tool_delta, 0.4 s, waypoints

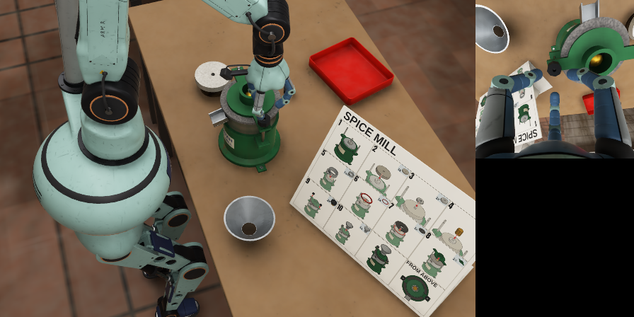R 67 1019 876, 0 100 0, 36 0 93, 46, tips 0 -31 146, 26 16 147, -27 15 146. Base. Camera 1275, 0 82 58, 100 0 0

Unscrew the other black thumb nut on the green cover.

R501498551500500501499t500500500i500500500m500500500 B500500500
